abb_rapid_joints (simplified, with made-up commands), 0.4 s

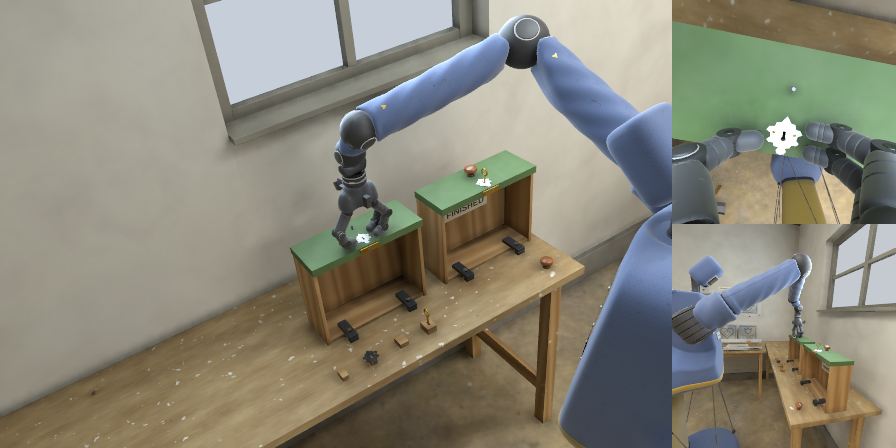R joints 125 7 -118 89 -68 35 -93, 787 83 284, 0 0 -100, -13 -99 0, 46, tips 0 -35 159, 15 33 160, -15 33 160. Torso joints 543. Base. Camera -236 947 1268, 65 -50 -57, -68 -72 -15
MoveAbsJ [125.1,7.3,-117.6,89.1,-68.3,34.7,-92.7], v10, fine, tool0;
g_MoveTo 46.2;
Set_thumb [0.0,-35.4,159.0];
Set_index [15.2,33.3,159.9];
Set_middle [-15.2,33.3,160.0];
Set_torso [542.7];
Set_base [0.0,0.0,0.0];

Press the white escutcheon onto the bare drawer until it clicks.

MoveAbsJ [125.4,7.3,-117.5,88.9,-68.6,35.1,-92.9], v20, fine, tool0;
g_MoveTo 46.0;
Set_thumb [0.0,-35.1,158.8];
Set_index [15.2,33.0,159.8];
Set_middle [-15.2,33.1,159.9];
Set_base [-0.1,-0.1,0.0];
